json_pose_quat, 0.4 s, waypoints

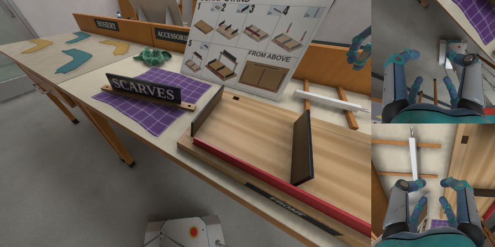R 407 -443 160, -1 -1 -100, -19 98 -1, 42, tips 0 -28 123, 28 0 123, 0 28 123, -28 0 123. L 381 331 231, 0 0 -100, 70 -71 0, 70, tips 0 42 123, 42 0 123, 0 -42 123, -42 0 123. Base. Head -5 47. Camera 156 -7 270, 68 -6 -73, -9 -100 0
{"right": {"position": [0.407, -0.443, 0.160], "rotation": [0.003, 0.095, -0.995, 0.005], "gripper": 0.042, "thumb": [0.000, -0.028, 0.123], "index": [0.028, 0.000, 0.123], "middle": [0.000, 0.028, 0.123], "ring": [-0.028, 0.000, 0.123]}, "left": {"position": [0.381, 0.331, 0.231], "rotation": [0.001, 0.925, 0.381, 0.000], "gripper": 0.070, "thumb": [0.000, 0.042, 0.123], "index": [0.042, 0.000, 0.123], "middle": [0.000, -0.042, 0.123], "ring": [-0.042, 0.000, 0.123]}, "base": [0.000, 0.000, 0.000], "head": [-0.089, 0.821]}

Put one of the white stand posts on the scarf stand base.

{"right": {"position": [0.406, -0.445, 0.159], "rotation": [0.002, 0.099, -0.995, 0.006]}, "left": {"position": [0.380, 0.330, 0.232], "gripper": 0.069, "thumb": [0.000, 0.041, 0.123], "ring": [-0.043, 0.000, 0.123]}, "base": [0.001, -0.001, 0.019]}
